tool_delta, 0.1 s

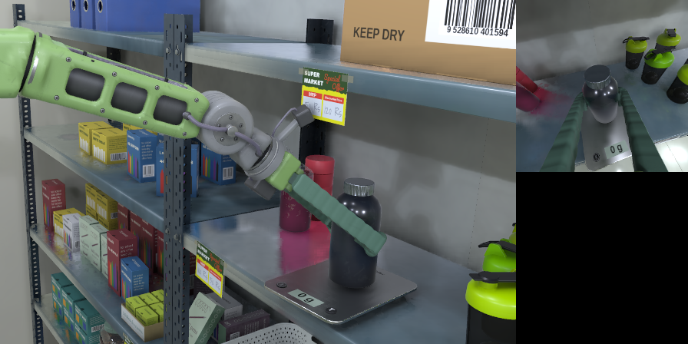R 174 348 941, 69 62 38, 48 0 -88, 79. Camera 1844, 1 26 97, 100 -4 0

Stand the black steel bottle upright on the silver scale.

R497500502500500500486
